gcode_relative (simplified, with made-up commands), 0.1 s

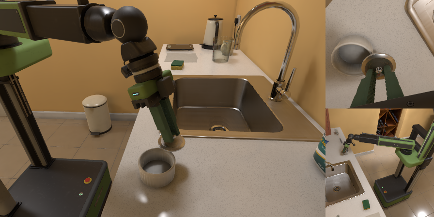R 764 -374 264, 33 -17 -93, 46 89 1, 19. Camera 782 -747 555, -8 86 -51, 100 8 -2

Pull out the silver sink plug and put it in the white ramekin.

G91 G1 X-5.4 Y-8.1 Z0.1 A0.2 B-0.1 C-0.5 S0.1
